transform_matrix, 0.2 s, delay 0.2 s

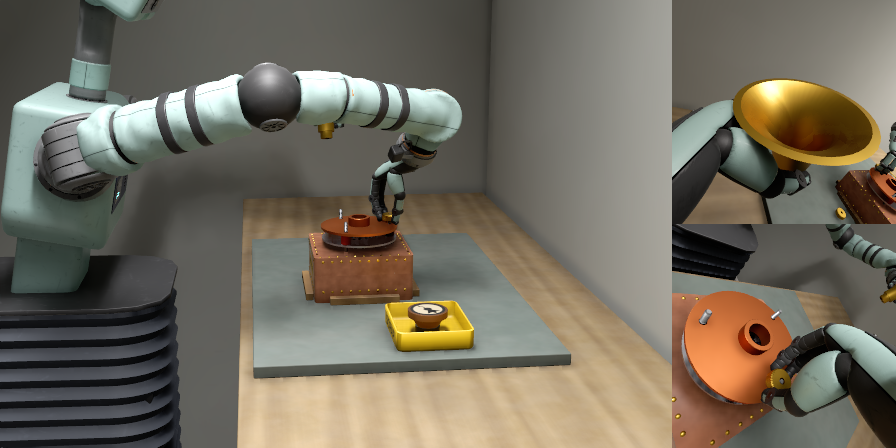R 570 -123 980, 0 -2 -100, -50 87 -2, 18, tips 13 25 104, 20 54 104, 4 56 105. L 498 303 1078, 0 -95 -31, -100 0 0, 28, tips 13 -19 104, 20 -58 105, 5 -59 105. Base. Camera 349 -1661 1363, 8 97 -25, 100 -9 -1
right matrix: -0.866 -0.499 0.003 0.570 -0.499 0.866 -0.017 -0.123 0.006 -0.016 -1.000 0.980; gripper: 0.018; thumb: 0.013 0.025 0.104; index: 0.020 0.054 0.104; middle: 0.004 0.056 0.105
left matrix: -0.003 -1.000 0.002 0.498 -0.308 -0.001 -0.951 0.303 0.951 -0.004 -0.308 1.078; gripper: 0.028; thumb: 0.013 -0.019 0.104; index: 0.020 -0.058 0.105; middle: 0.005 -0.059 0.105
base: 0.000 0.000 0.000

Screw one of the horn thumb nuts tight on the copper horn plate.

right matrix: -0.911 0.413 0.002 0.568 0.412 0.911 -0.010 -0.123 -0.006 -0.009 -1.000 0.980; gripper: 0.003; thumb: 0.018 0.044 0.098; index: 0.019 0.046 0.102; middle: 0.005 0.046 0.101
left matrix: -0.003 -1.000 0.002 0.498 -0.310 -0.001 -0.951 0.303 0.951 -0.003 -0.310 1.079; gripper: 0.013; thumb: 0.015 -0.031 0.102; index: 0.019 -0.052 0.104; middle: 0.005 -0.053 0.103
